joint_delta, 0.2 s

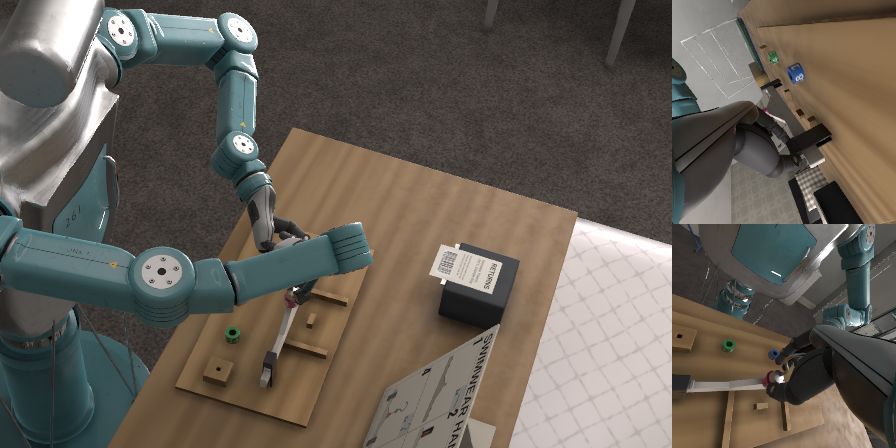R joints 97 -1 -84 41 119 -100 -102, 521 0 115, -1 0 -100, -83 55 1, 30, tips 15 24 124, 23 69 125, 7 69 125. L joints 54 55 -74 129 -8 -36 -9, 515 114 75, 93 1 -37, -1 100 1, 10, tips 19 -29 124, 19 -64 125, 6 -45 63. Torso joints 232. Base. Camera 848 -1117 1584, -15 65 -74, 95 29 6

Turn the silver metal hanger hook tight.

R501499499499498501502501t500500500m500501500 L499499499497500503501490t505471488i501527488m500500500
